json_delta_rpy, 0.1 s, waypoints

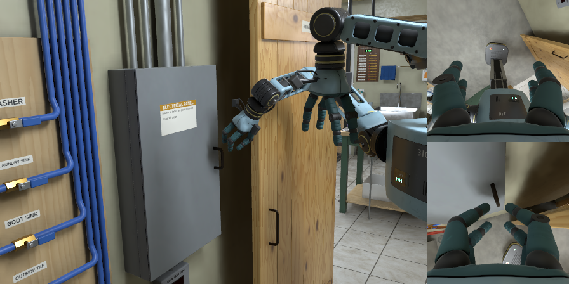R 505 -397 1361, 37 -50 -78, -86 -51 -8, 23, tips 19 -20 131, 19 20 131, -19 20 131, -19 -20 131. L 407 89 1478, -3 -6 -100, 9 -99 6, 112, tips 19 66 131, 19 -66 131, -19 -66 131, -19 66 131. Camera 800 864 1636, -18 -96 -20, -98 19 -3

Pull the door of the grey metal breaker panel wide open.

{"right": {"position": {"x": 5.2, "y": -6.3, "z": -13.1}, "rotation": {"roll": 0.2, "pitch": -0.1, "yaw": -0.3}, "thumb": {"thumb_x": 0.0, "thumb_y": 0.1, "thumb_z": 0.0}, "index": {"index_x": 0.0, "index_y": 0.4, "index_z": 0.3}, "middle": {"middle_x": 0.0, "middle_y": 0.4, "middle_z": 0.3}, "ring": {"ring_x": 0.0, "ring_y": -0.4, "ring_z": 0.3}}, "left": {"position": {"x": 0.8, "y": -0.3, "z": -0.5}, "rotation": {"roll": 0.7, "pitch": -0.2, "yaw": -0.7}}}
